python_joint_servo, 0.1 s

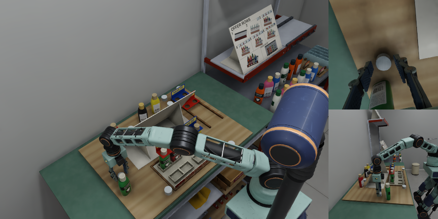R joints -44 62 -20 55 20 66 25, 576 374 50, 0 0 -100, 1 -100 0, 53. Torso joints 374. Base. Camera -199 662 1239, 57 -43 -70, -65 -76 -6
arm.servo_j([-0.759, 1.077, -0.356, 0.954, 0.341, 1.160, 0.432])
arm.gripper.move(0.053)
torso.move(0.374)
base.move(0.000, 0.000, 0.000)

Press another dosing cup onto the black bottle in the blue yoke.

arm.servo_j([-0.758, 1.094, -0.351, 0.960, 0.343, 1.136, 0.430])
